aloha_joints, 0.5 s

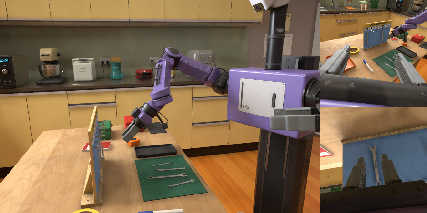R joints 127 39 44 107 43 72 -101, 618 -253 886, 63 -28 -73, 40 92 0, 34. L joints 152 88 35 104 3 -58 115, 525 291 1068, 44 -89 -14, -90 -43 -10, 94. Torso joints 635. Base. Camera 1012 544 1216, -56 -80 -23, -82 58 -2
[2.645, 1.535, 0.608, 1.818, 0.057, -1.015, 2.000, 1.00, 2.210, 0.688, 0.760, 1.868, 0.759, 1.254, -1.771, 0.36, 0.635, 0.000, 0.000, 0.000]

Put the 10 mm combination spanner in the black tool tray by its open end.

[2.645, 1.537, 0.608, 1.818, 0.058, -1.017, 2.000, 1.00, 1.956, 0.629, 0.782, 1.572, 0.727, 1.063, -1.753, 0.36, 0.635, 0.000, 0.000, 0.000]
